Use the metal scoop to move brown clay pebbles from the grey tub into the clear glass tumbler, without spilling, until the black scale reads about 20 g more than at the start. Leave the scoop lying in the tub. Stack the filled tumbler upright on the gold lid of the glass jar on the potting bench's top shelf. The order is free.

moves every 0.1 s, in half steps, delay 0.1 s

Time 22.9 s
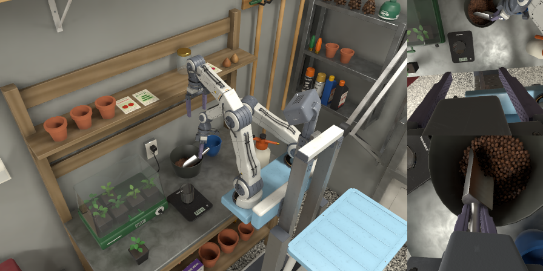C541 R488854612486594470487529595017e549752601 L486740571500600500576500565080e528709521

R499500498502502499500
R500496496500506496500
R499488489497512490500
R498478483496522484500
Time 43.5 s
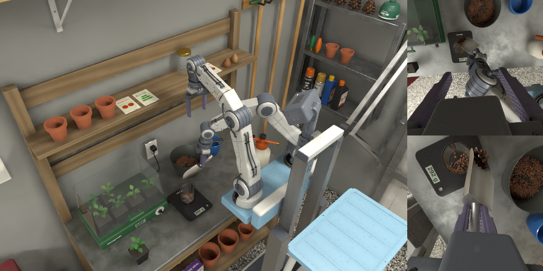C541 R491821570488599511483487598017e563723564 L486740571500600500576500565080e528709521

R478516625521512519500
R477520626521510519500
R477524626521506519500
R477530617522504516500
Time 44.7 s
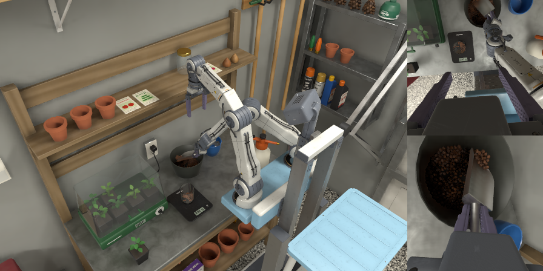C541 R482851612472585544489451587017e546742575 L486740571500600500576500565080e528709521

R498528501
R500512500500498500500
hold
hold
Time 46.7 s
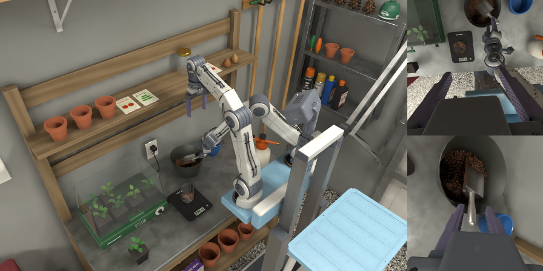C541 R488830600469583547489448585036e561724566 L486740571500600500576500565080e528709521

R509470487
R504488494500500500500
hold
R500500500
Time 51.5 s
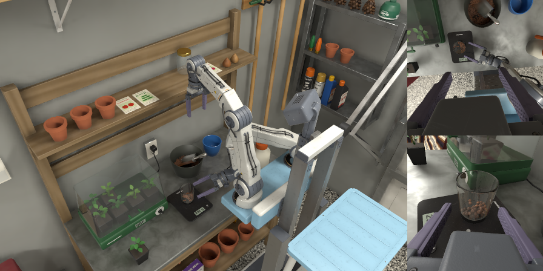C541 R479860552411537475473500596080e535764567 L486740571500600500576500565080e528709521

R434516480
R443510484
R454504485
R469502491
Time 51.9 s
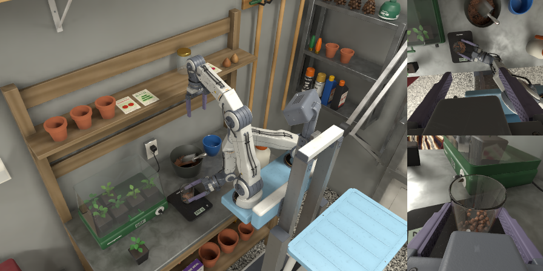C541 R468863548410537475473500596080e534767564 L486740571500600500576500565080e528709521

R482500496
R492500497
hold
hold
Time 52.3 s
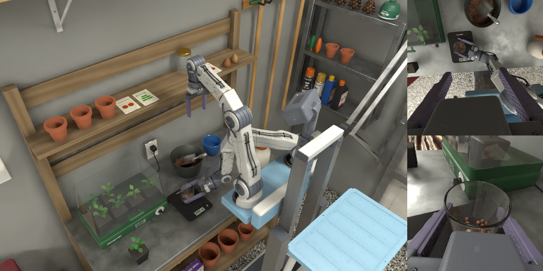C541 R465864548410537475473500596080e534767563 L486740571500600500576500565080e528709521

hold
R500500500500500500460
R500500500500500500460
R500500500500500500460
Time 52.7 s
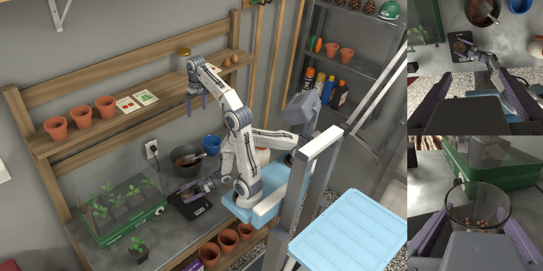C541 R465863547410537475473500596076e534767563 L486740571500600500576500565080e528709521

R500500500500500500490
R500500500500500500490
R500500500500500500490
hold
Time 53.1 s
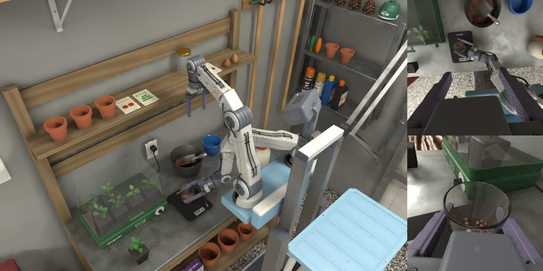C541 R465863547410537475473500596077e534767563 L486740571500600500576500565080e528709521

hold
hold
hold
R500496500 L500496500
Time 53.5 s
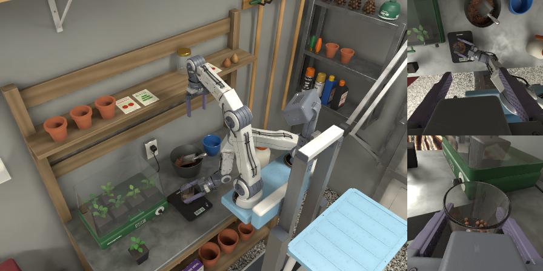C541 R465863547410537475473500596077e534767563 L486740571500600500576500565080e528709521

R500484500e501484502 L500484500e500486500
R500468500e501466502 L500468500e500468500
R500448500e501448502 L502450499e498454501
R500436500e503436501 L502438499e496452505
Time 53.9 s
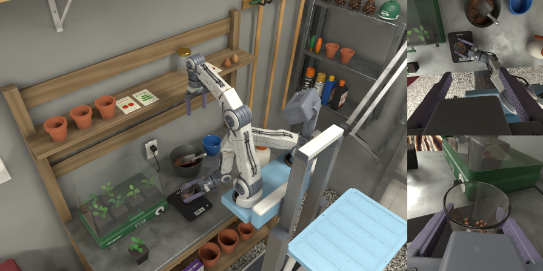C541 R465860547411537475473500596077e534762563 L486736571500600500576500565080e528704521

R500438500e503438501 L500442500e497452504
R500444500e501444502 L500448500e498450501
R500450500e500450500 L500452500e500450500
R500450500e500450500 L500452500e500450500
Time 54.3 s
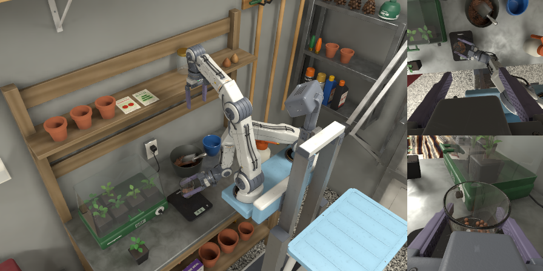C541 R465850547411537475473500596077e534752563 L486726571500600500576500565080e528696522

R500450500e500450500 L500450500e500450500
R500450500e500450500 L500452500e502450499
R500458500e498458501 L500458500e504448495
R500472500e498472501 L502474499e505458493
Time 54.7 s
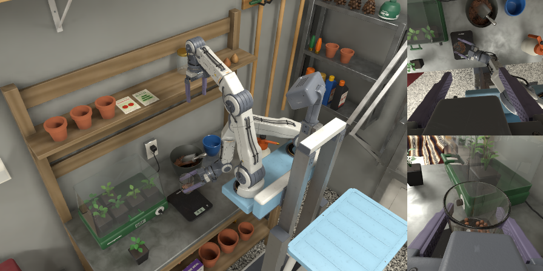C541 R465841548410537475473500596077e534744563 L486717571500600500576500565080e528687522

hold
hold
hold
hold
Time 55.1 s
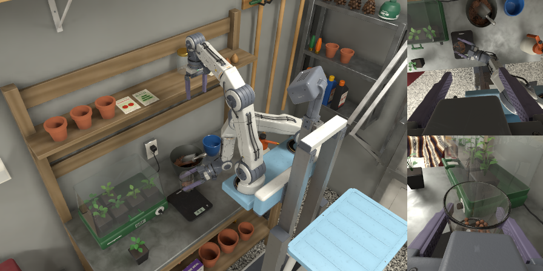C541 R464839548410537475473500596077e534742563 L486715571500600500576500565080e528684521

L500498500
hold
R500488504500502500500
R497470513500504500500
R493440526499508498500
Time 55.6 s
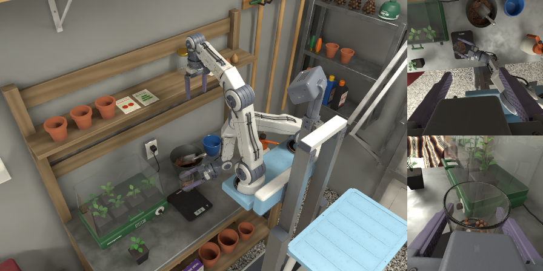C541 R464837548410537476474500597077e534741563 L486715571500600500576500565080e528684521

R490412539499512498500
R493392548499516498500
R497382551502516499500
R500378554502518499500
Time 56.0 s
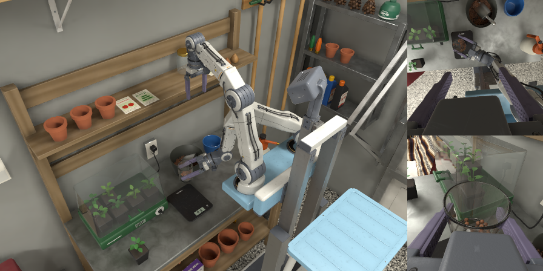C541 R463820556409538484483500598077e541724566 L486715571500600500576500565080e528684521

R505376554500518500500
R509376554500518500500
R513376552501516502500
R516378550501516502500
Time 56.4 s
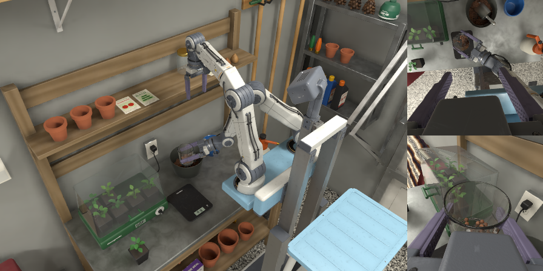C541 R465798566408538494493500600077e554706567 L486715571500600500576500565080e528684521

R519378551498516501500
R523378549498516501500
R525376545501514502500
R530378545501514502500
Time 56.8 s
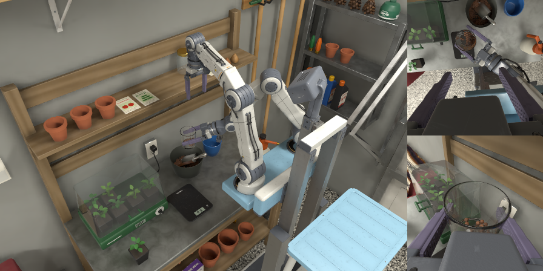C541 R469776574408538502503500600077e571693568 L486715571500600500576500565080e528684521

R533378546501514502500
R535380547498514501500
R538382548500514500500
R542384552500516500500
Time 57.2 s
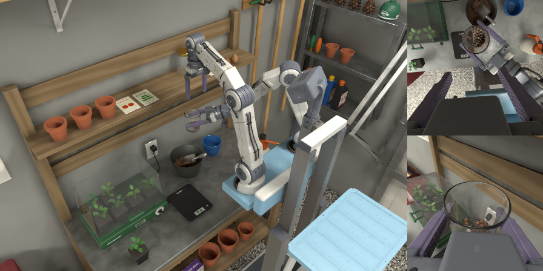C541 R475755583408538510511500599077e590684567 L486715571500600500576500565080e528684521

R544388556500516500500
R545392562500518500500
R545394567499518498500
R539392568499518498500
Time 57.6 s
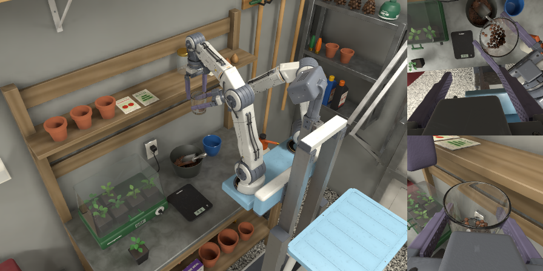C541 R483735593410538520522500598077e606681565 L486715571500600500576500565080e528684521

R530388568500516500500
R518384562501514502500
R508382559502512504500
R498382562502512504500
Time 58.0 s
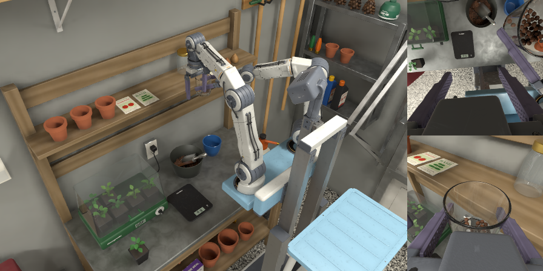C541 R487715604412538528531500595077e612680564 L486715571500600500576500565080e528684521

R490386568502514504500
R483396581501516502500
R479406591501516502500
R480418602500518500500
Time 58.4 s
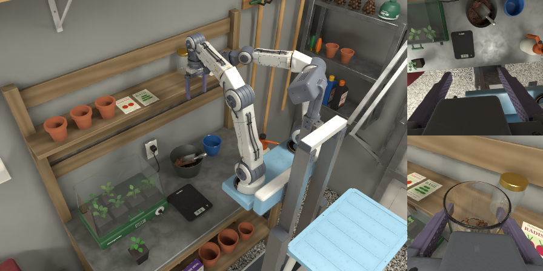C541 R485697618415537536539500592077e606681566 L486715571500600500576500565080e528684521

R484428609500518500500
R490444599500518500500
R495458579501514502500
R499474550
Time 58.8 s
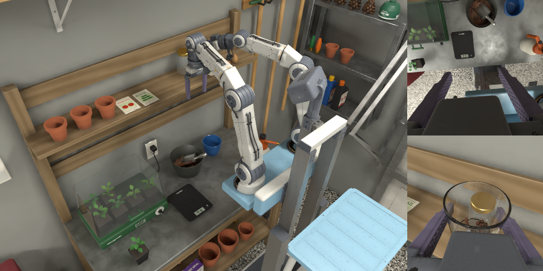C541 R483686636419538545548500588077e596683573 L486715571500600500576500565080e528684521

R499486525501504502500
hold
hold
hold
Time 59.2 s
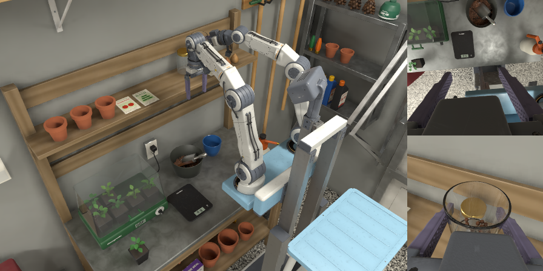C541 R482685639419537546550500587077e595684575 L486715571500600500576500565080e528684521

hold
hold
R501498497
hold
R501496497
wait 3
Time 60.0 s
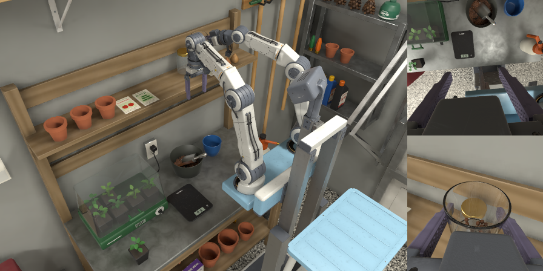C541 R482685638419537546550500587077e595683574 L486715571500600500576500565080e528684521

R486500507
R470500515
R446502530
R426502540
R421506543
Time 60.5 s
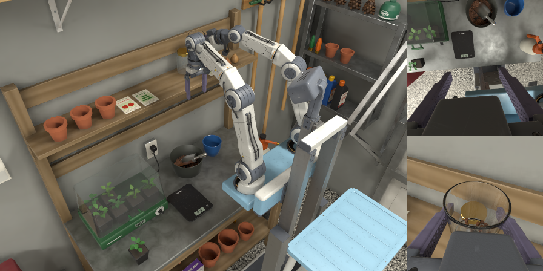C541 R476685642420538546550500587077e585687580 L486715571500600500576500565080e528684521

R426510540
R447512529
R468512516
R486510507
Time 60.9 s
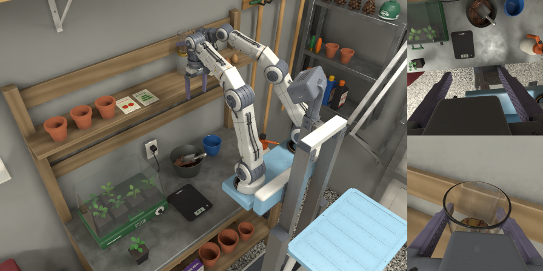C541 R464687649420538546550500587077e573695587 L486715571500600500576500565080e528684521

R495506503
R496504502500498500500
hold
R498504501
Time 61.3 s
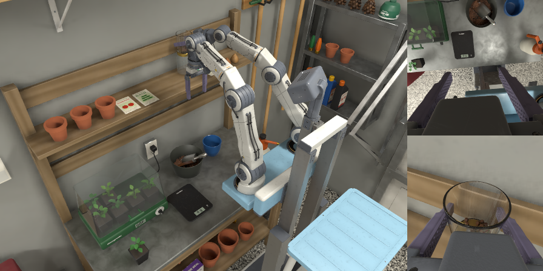C541 R463688649419537546550500587077e572695587 L486715571500600500576500565080e528684521

hold
hold
R500500500500500500500
hold
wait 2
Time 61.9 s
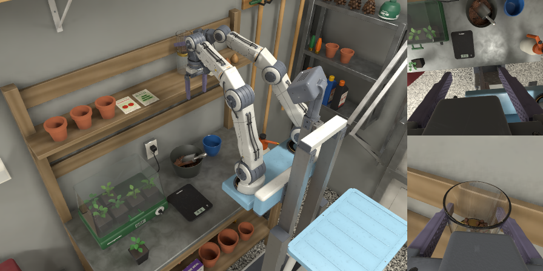C541 R463688649420537547550500586077e573695587 L486715571500600500576500565080e528684521

R500498500500500500500
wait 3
R500498500500500500510
R500500500
hold
R505504497
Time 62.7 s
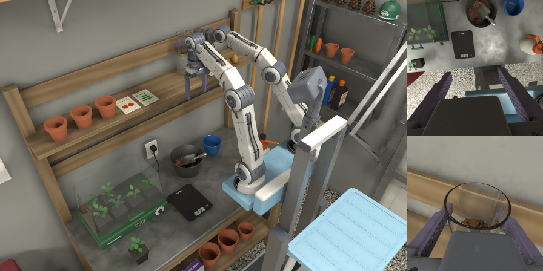C541 R463687649420537547550500586080e573695587 L486715571500600500576500565080e528684521

R512504494499498498500
R529502483
R547498474
R569494463
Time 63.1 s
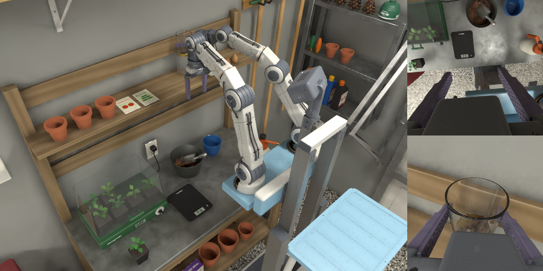C541 R468688647419537546550500587080e579691583 L486715571500600500576500565080e528684521

R586492454
R601492447
R607492441
R596494447
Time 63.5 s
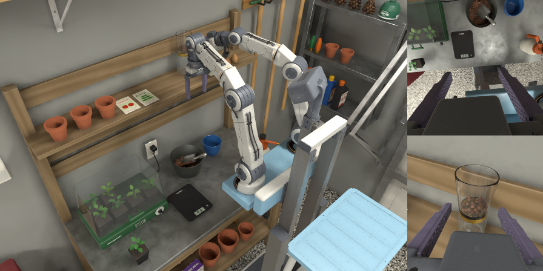C541 R484686638419537546550500587080e597683573 L486715571500600500576500565080e528684521

R575498457
R545500475
hold
R507500496
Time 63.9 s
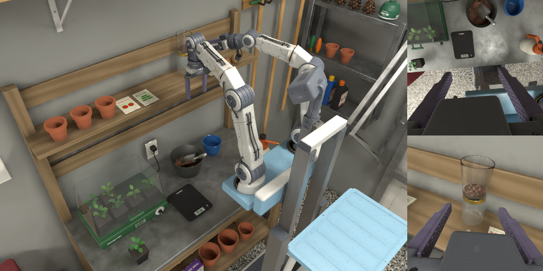C541 R494686632419537546549500587080e607681567 L486715571500600500576500565080e528684521

hold
hold
hold
hold
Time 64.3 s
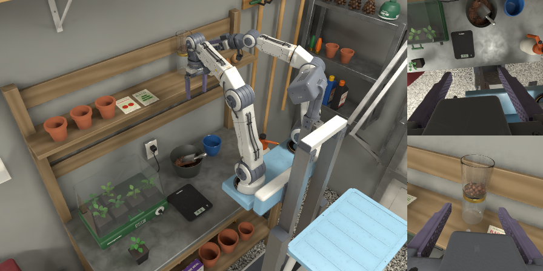C541 R495686632419537546550500587080e608681567 L486715571500600500576500565080e528684521

hold
hold
hold
hold
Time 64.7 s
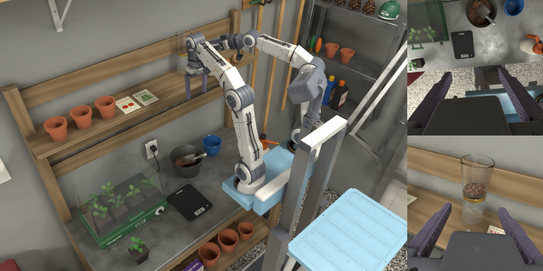C541 R495686632419537546550500587080e608681567 L486715571500600500576500565080e528684521

hold
hold
hold
hold
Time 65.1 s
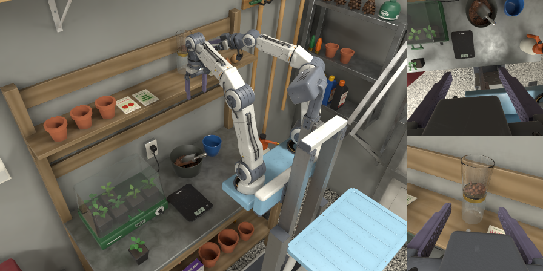C541 R494686632419537546550500587080e608681567 L486715571500600500576500565080e528684521

hold
hold
hold
hold
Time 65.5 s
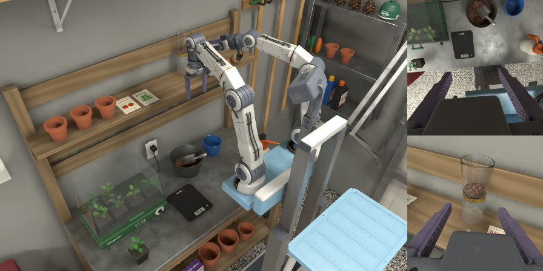C541 R494686632419537546549500587080e608681567 L486715571500600500576500565080e528684521

done
